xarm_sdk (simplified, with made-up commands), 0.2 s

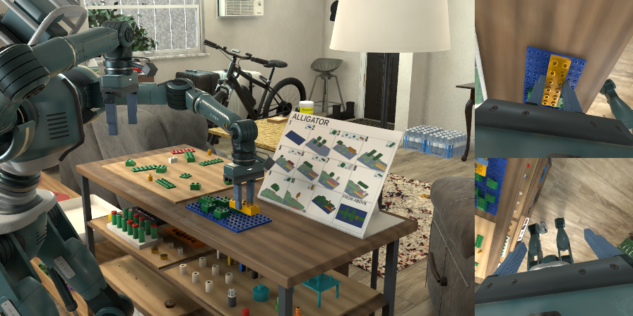R 331 -120 327, 0 0 -100, 0 -100 0, 110. L 582 101 59, -1 0 -100, -65 -76 0, 30. Base. Camera 825 -1292 590, -18 95 -27, 98 18 -1
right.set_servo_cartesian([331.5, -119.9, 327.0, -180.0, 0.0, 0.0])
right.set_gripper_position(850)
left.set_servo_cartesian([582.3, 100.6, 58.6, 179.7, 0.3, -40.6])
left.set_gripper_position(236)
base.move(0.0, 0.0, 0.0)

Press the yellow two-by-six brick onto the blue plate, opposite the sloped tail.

right.set_servo_cartesian([331.4, -119.9, 327.0, -180.0, 0.0, 0.0])
left.set_servo_cartesian([582.5, 100.5, 58.5, 179.8, 0.2, -40.8])
left.set_gripper_position(0)
base.move(0.0, -0.1, 0.0)
